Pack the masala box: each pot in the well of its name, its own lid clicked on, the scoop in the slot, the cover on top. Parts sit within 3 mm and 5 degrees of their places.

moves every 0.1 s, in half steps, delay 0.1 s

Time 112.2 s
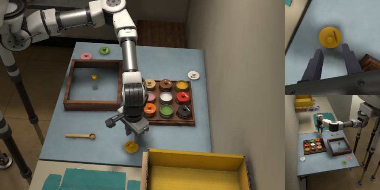C550 R496750405500600500431500572037e476675492

R499514498
hold
hold
R500500500
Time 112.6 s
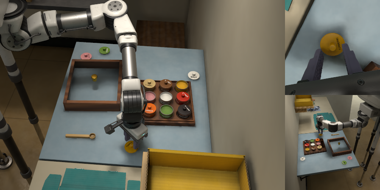C550 R495754404500600500431500572037e477677490

R500506500
R500514500
R500522500
R498524501
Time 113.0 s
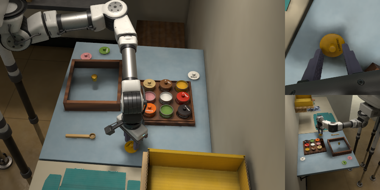C550 R496756404500600500431500572037e477678490

R498518501
R500508500
hold
hold
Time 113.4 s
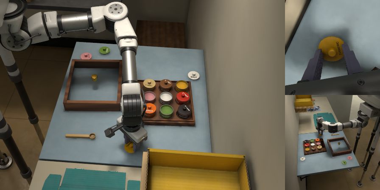C550 R495759404500600500431500572037e477680490

R500500500500500500470
hold
hold
hold
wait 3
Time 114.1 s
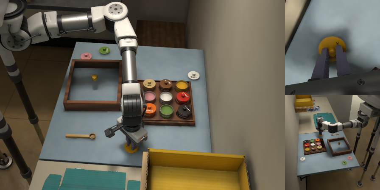C550 R495759404500600500431500572013e477680490

hold
R500496500
R503476503
R506454508
R517436523
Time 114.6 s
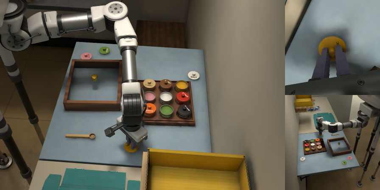C550 R496757404500600500431500572012e477679490

R530430542
R542438560
R550456572
R555474578
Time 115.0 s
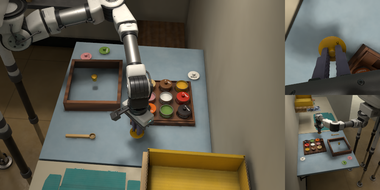C550 R501744412500600500431500572012e474672498

R556486582
R559494583
R559498583
R557502584
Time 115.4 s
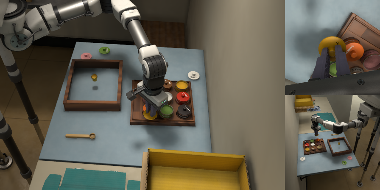C550 R514740430500600500431500572012e470671509

R557502584
R558502581
R558500581
R559500583
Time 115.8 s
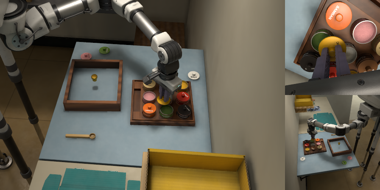C550 R526740448499600500431500572012e467672515

R557502584
R556504582
R554504577
R542506560
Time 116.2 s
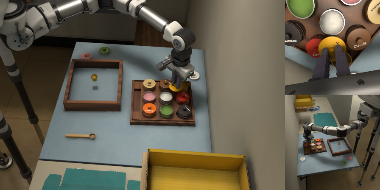C550 R539740466499600500431500572012e465674518

R529508540
R513506520
hold
hold
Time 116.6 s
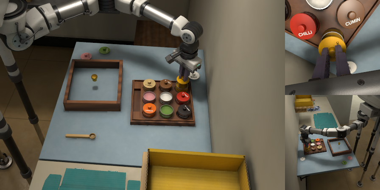C550 R545741476499600500431500572012e466676518

hold
R501510497
R501522497
R499532498
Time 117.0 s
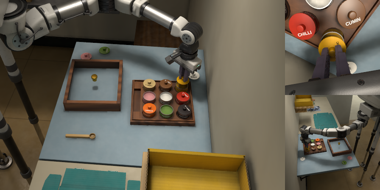C550 R545743475500600500431500572012e466677518

R499536498
R499538498
R500536500
R500530500
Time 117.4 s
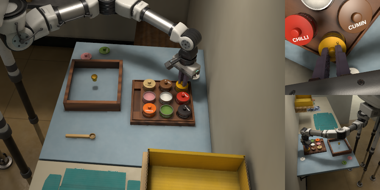C550 R545749475500600500431500572012e466680518

hold
hold
R500506500
R500488500
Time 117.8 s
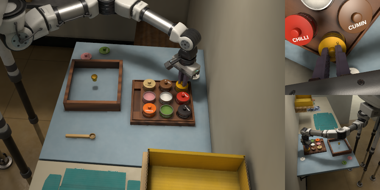C550 R545749475500600500431500572012e466680518

R500484500
hold
R500494500
hold
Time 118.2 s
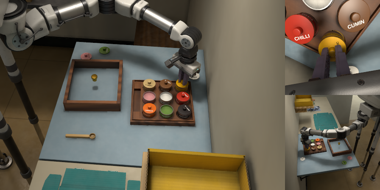C550 R545747475500600500431500572012e466679518

hold
R500506500
R500512500
R500512500
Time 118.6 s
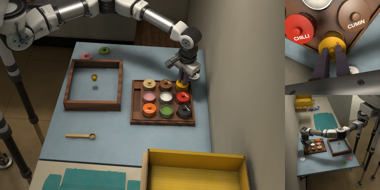C550 R545748475500600500431500572012e466679518

hold
hold
hold
R500500500500500500524
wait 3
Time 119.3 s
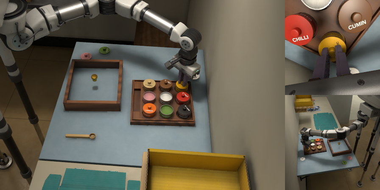C550 R545749475500600500431500572012e466680518

hold
hold
hold
hold
R496486502
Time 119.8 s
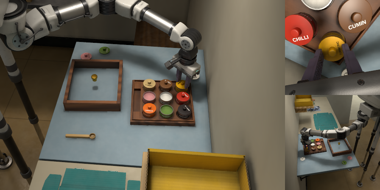C550 R545749475500600500431500572036e466680518

R492464506
R472458521
R440470542499500498500
R419486558
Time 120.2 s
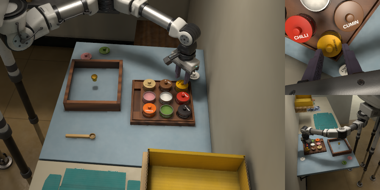C550 R542743477500600500431500572036e464676521

R410496564
R410500562
R410500562
R410500564
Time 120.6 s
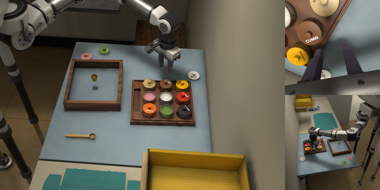C550 R524741490501600500431501572036e448672538

R410500564
R410500562
R410500562
R410500564
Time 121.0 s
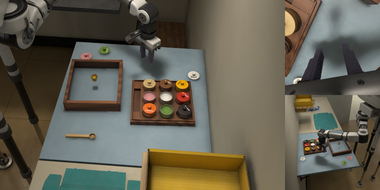C550 R505741504501600500431501572036e428670551

R412500563
R412502563
R412502563
R411506562
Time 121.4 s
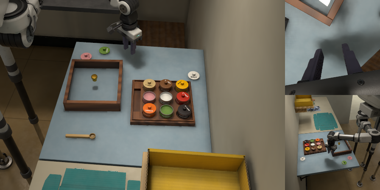C550 R485741518501600500431500572036e405669558

R411512562
R417524559
R423542554
R442552541
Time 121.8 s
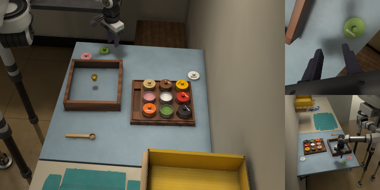C550 R466744531501600500431500572036e382669559

R469550523
R489536509500500500500
R497518503
R498504501
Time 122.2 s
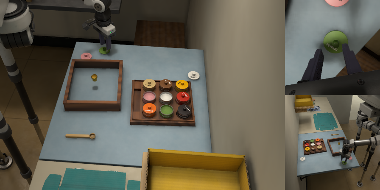C550 R458754537500600500431500572036e373674559

hold
hold
R496504502
R492510506
R494522505
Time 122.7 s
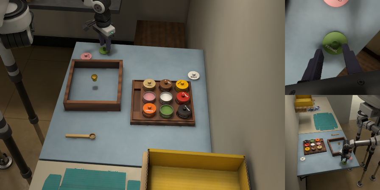C550 R458755538500600500431500572036e373674559

R498528501
R500520500
R500506500
hold
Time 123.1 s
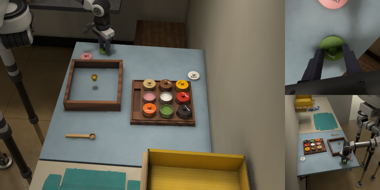C550 R457759538500600500431500572036e372676559

hold
R500500500500500500470
hold
hold
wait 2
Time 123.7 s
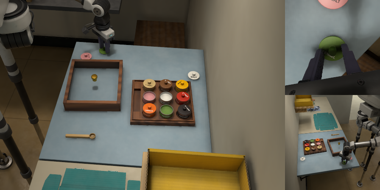C550 R457759538500600500431500572027e372676559

hold
R500496500
R503474497
R507450490
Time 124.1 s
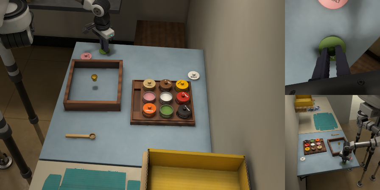C550 R457759538500600500431500572013e372676559

R521432473
R537426451
R550440431
R557462422
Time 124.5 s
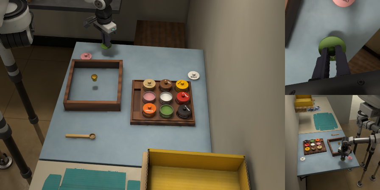C550 R461746532501600500431500572013e377669559

R563480415
R565490414
R564496412
R564500412498500501500
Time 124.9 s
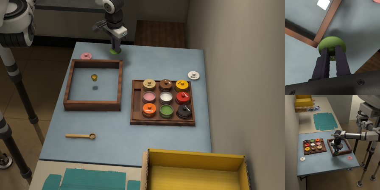C550 R474740514500600500431500572013e397666559

R566500411
R566500411500500500500
R564500412
R564500412
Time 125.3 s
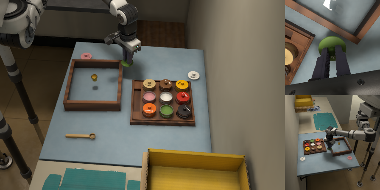C550 R489740495500600500431500572013e421666553

R566500411
R566500413
R565502414
R564502412
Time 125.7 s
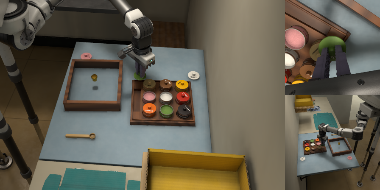C550 R503740476500600500431500572013e443667541

R566500411
R566500411
R565502414
R562504418
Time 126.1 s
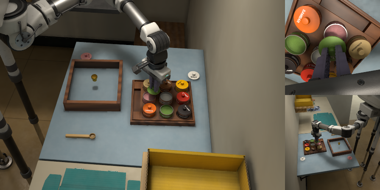C550 R517740457500600500431500572013e460669525

R548506435
R533508457
R517504479
hold
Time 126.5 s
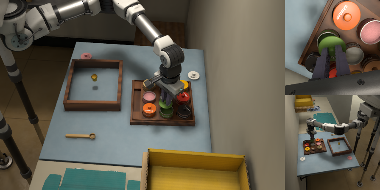C550 R527741442500600500431500572013e469672511

R500500500
hold
R500502500
R500510500
R501520502
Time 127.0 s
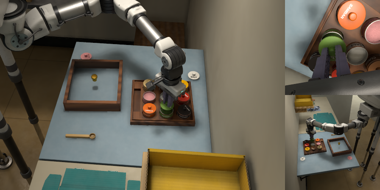C550 R528742441500600500431500572013e470673510

R503528501
R502534499
R500538500
R498538501
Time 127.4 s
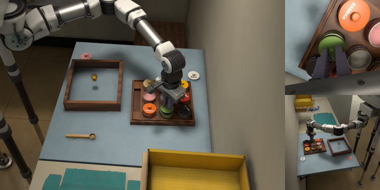C550 R528747441500600500431500572013e470675510

R500530500
hold
hold
R498506501
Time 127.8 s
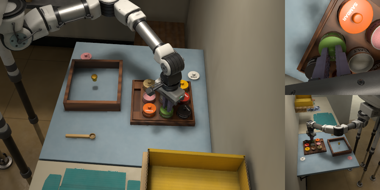C550 R528749441501600499431501572013e470676509

R499488503
R500484500
hold
hold
